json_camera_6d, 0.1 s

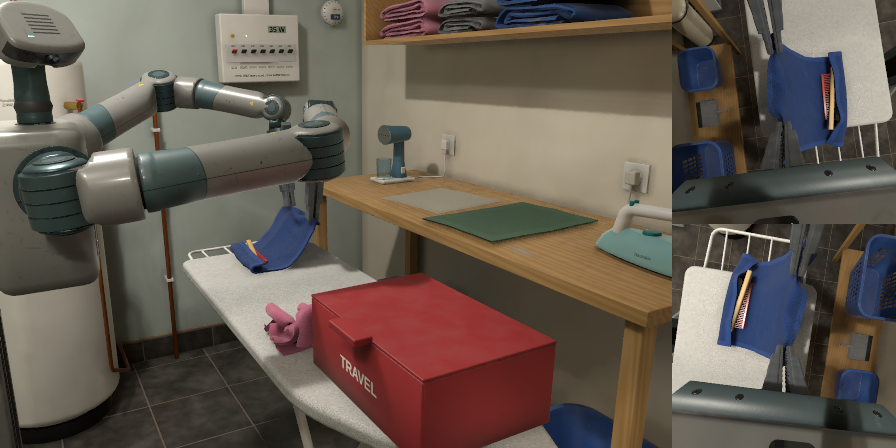R -60 -23 1519, -9 89 44, 89 -13 44, 6. L -128 -60 1652, 14 99 3, -89 14 -44, 4. Base. Camera 1369, -2 -97 -25
{"right": {"position": [-0.060, -0.023, 1.519], "rotation": [-0.450, -0.433, 0.781, 0.889, -0.132, 0.440], "gripper": 0.006}, "left": {"position": [-0.128, -0.060, 1.652], "rotation": [0.439, -0.038, -0.898, -0.887, 0.137, -0.440], "gripper": 0.004}, "base": [0.000, 0.000, 0.000]}

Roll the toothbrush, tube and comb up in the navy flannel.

{"right": {"position": [-0.076, -0.033, 1.508], "rotation": [-0.448, -0.431, 0.783, 0.889, -0.119, 0.443], "gripper": 0.007}, "left": {"position": [-0.145, -0.069, 1.640], "rotation": [0.435, -0.039, -0.900, -0.892, 0.122, -0.436], "gripper": 0.002}, "base": [0.000, 0.000, 0.000]}
